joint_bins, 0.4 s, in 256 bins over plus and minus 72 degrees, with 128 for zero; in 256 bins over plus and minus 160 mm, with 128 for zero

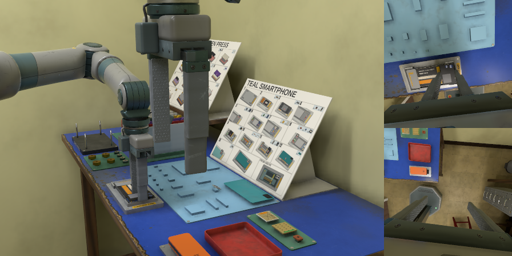R joints -11 123 35 127 -52 85 -131, 389 -349 1118, 0 0 -100, 0 -100 0, 128. L joints 93 44 -103 130 84 -80 90, 457 187 833, 0 0 -100, 8 -100 0, 42. Torso joints 628. Base. Camera 219 -871 1285, 33 91 -25, 94 -35 -2

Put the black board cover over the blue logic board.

128 128 128 128 128 128 128 255 129 128 129 128 129 128 128 91 128 128 128 128
